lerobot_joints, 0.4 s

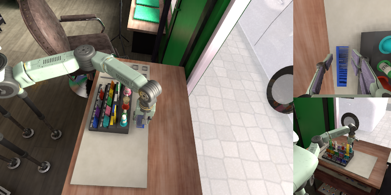R joints -30 99 83 69 84 100 52, 845 -50 59, 0 0 -100, -100 4 0, 53. Torso joints 609. Base. Camera 767 -429 798, 11 57 -81, 99 4 16
{"j1.pos": -30.4, "j2.pos": 99.0, "j3.pos": 82.7, "j4.pos": 69.0, "j5.pos": 84.1, "j6.pos": 99.9, "j7.pos": 52.4, "grip.pos": 44, "t1.pos": 609.4, "forward.pos": 0.0, "left.pos": 0.0, "turn_left.pos": 0.0}

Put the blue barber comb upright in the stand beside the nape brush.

{"j1.pos": -30.9, "j2.pos": 96.8, "j3.pos": 84.2, "j4.pos": 71.0, "j5.pos": 85.5, "j6.pos": 97.5, "j7.pos": 51.4, "grip.pos": 44, "t1.pos": 609.4, "forward.pos": -0.1, "left.pos": 0.0, "turn_left.pos": 0.0}
